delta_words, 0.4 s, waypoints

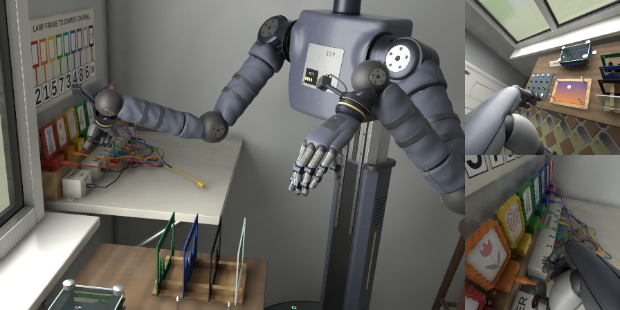R -403 528 1467, -49 87 0, 17 9 98, 7, tips 17 31 106, 18 63 108, 7 43 72, -10 40 63, -22 40 55. L 185 386 952, 0 100 0, 79 0 61, 96, tips 15 12 123, 21 -106 124, 4 -106 125, -13 -107 122, -28 -104 102. Base. Camera 646, 2 34 94, 100 -5 0

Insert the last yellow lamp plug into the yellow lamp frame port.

R right 87 up 3 away 11 tipaway 1 ccw 22 close 1t500500500i500500501m500501501r500500503l501500502 L right 0 tipaway 0 B500500500
